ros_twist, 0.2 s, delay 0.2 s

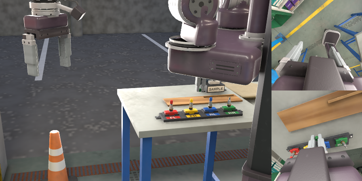R 231 -371 91, 2 0 -100, -78 -63 -2, 12. L 323 432 357, 0 0 -100, 0 -100 0, 94. Base. Camera -262 970 562, 50 -80 -33, -85 -53 1

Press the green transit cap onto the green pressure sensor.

right_twist: {linear: {x: -0.223, y: -0.026, z: 0.053}, angular: {x: 0.03, y: 0.03, z: 0.04}}
right_gripper: {position: 0.000}
left_twist: {linear: {x: -0.002, y: -0.001, z: 0.001}, angular: {x: 0.00, y: 0.00, z: 0.00}}
left_gripper: {position: 0.094}
cmd_vel: {linear: {x: 0.000, y: 0.000}, angular: {z: 0.00}}
